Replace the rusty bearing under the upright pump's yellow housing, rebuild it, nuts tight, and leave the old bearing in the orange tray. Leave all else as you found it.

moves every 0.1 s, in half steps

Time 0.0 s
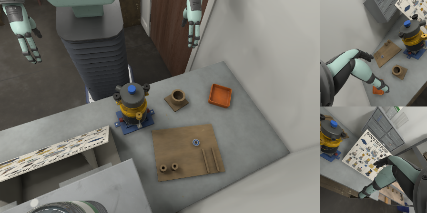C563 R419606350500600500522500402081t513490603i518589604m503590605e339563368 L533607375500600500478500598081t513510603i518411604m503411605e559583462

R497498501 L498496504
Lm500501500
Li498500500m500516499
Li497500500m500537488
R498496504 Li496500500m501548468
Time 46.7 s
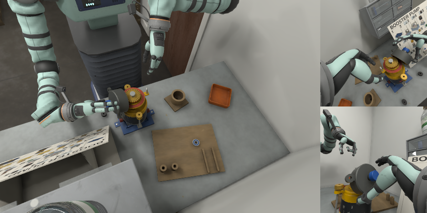C563 R470639324581536546556431454081t513481598i518598599m504598600e392663375 L500617347469595490469500595023t512485605i513436606m505463562e568595411

R527510518
R519506515e500500500
R510502507
hold
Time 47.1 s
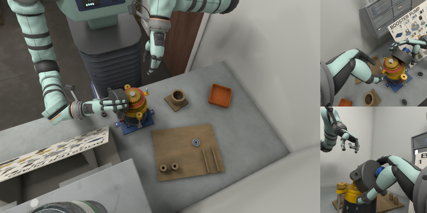C563 R475641326581537545556431454081t513481598i518598599m504598600e392663376 L500617347469595490469500595023t512485605i513436606m505463562e568595411

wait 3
Rt500503502i500497502m500496502
Rt500504503i500496503m500495503
hold
Ri500495503m500496503
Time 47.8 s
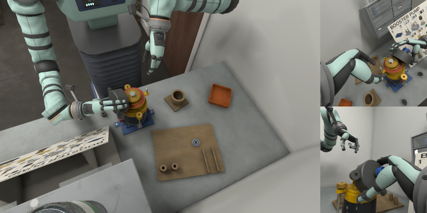C563 R475641326581537545557431454081t513483601i518595601m504594603e392663376 L500617347469595490469500595023t512485605i513436606m505463562e568595411

Rt500506503i500494503m500495503
Rt500508503i500494503m500495502
Rt500506502i500499500m500494501
R500498503t500502501m500495500
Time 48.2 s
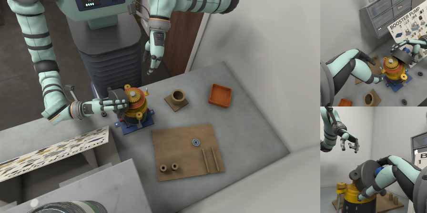C563 R475641326581537545556431454081t513487602i518594602m504589605e392663375 L500617347469595490469500595023t512485605i513436606m505463562e568595411

Rm500495500
R500498503m500495500
R494494501t500510503i500491503m500498500
R490492497t500526505i499482505m500494500
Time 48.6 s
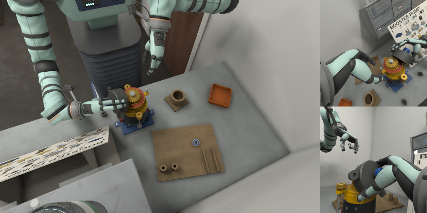C563 R474640326581537545557431454081t513487602i518591603m503585605e392663375 L500617347469595490469500595023t512485605i513436606m505463562e568595411

Rt501541504i499474506m500489501
R494496501t501543502i499473505m500487501
Ri499474504m500487500
hold
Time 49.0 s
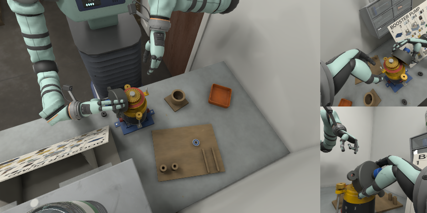C563 R474640325581537545557431454081t513490603i518589604m503583606e391663375 L500617347469595490469500595023t512485605i513436606m505463562e568595411

Rt501545500i499473504m501486500
R497494500t501548499i499471503m501486499
R494494498
R491490495t502549499m501486499
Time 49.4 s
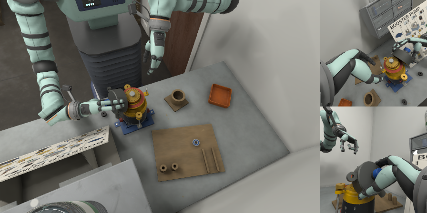C563 R473640325581537545557431454081t512489603i519588605m503582606e391663374 L500617347469595490469500595023t512485605i513436606m505463562e568595411

R488490496
R490490497
hold
hold
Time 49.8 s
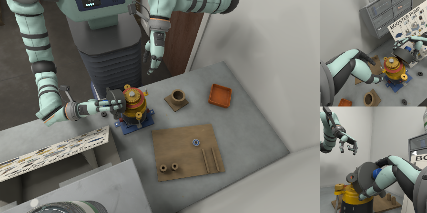C563 R472639324581537545557431454081t510488602i519587605m503582606e390662374 L500617347469595490469500595023t512485605i513436606m505463562e568595411

Rt505550500
hold
R499492502
R499488502t506550500i498474503
R496484502
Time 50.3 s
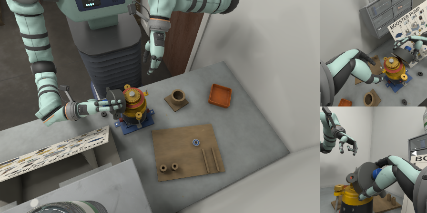C563 R472638324581537545557431454081t511488602i518586605m503582606e390662374 L500617347469595490469500595023t512485605i513436606m505463562e568595411

R496484502
Rt507551500i498475503m501487500
hold
hold
